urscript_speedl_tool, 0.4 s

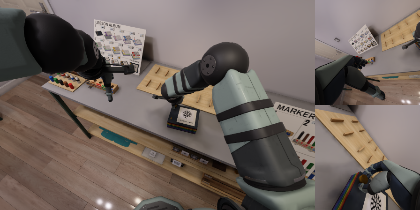R 94 588 478, -1 100 -2, 44 2 90, 21, tips 12 21 105, 20 55 106, 5 55 105, -8 34 55. L -148 305 322, 0 100 0, 21 0 -98, 81, tips 13 10 103, 18 -89 104, 3 -89 105, -11 -90 102. Base. Camera 1457, 0 77 63, 100 0 0

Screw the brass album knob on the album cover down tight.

speedl(in_tool([0.002, -0.001, 0.006, -0.01, 0.01, 0.77]), a=5) # right
rq_move(244) # right
set_thumb([0.006, 0.032, -0.011]) # right
set_index([-0.004, -0.016, -0.006]) # right
set_middle([0.000, -0.016, -0.005]) # right
set_ring([0.000, 0.000, -0.006]) # right
speedl(in_tool([-0.001, 0.000, 0.000, 0.00, 0.00, 0.00]), a=5) # left
rq_move(0) # left
set_thumb([0.000, 0.000, 0.000]) # left
set_index([0.000, 0.000, 0.000]) # left
set_middle([0.000, 0.000, 0.000]) # left
set_ring([0.000, 0.000, 0.000]) # left
set_base([0.000, 0.000, 0.000])
